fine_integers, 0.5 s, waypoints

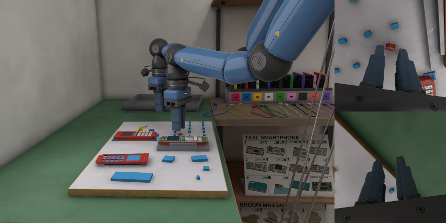R 536 -334 67, 0 0 -100, -47 -88 0, 20. L 456 -140 49, 0 0 -100, 43 90 0, 20. Base. Camera 385 833 322, 11 -97 -22, -99 -10 -3
53571,-33405,6740,-30450,7684,58,2028,45569,-14037,4914,6892,30646,-1,2033,0,0,0

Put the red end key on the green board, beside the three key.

53524,-33370,6699,-30440,7728,21,2028,45088,-13803,3648,7589,30477,-24,33,6,-1,-1
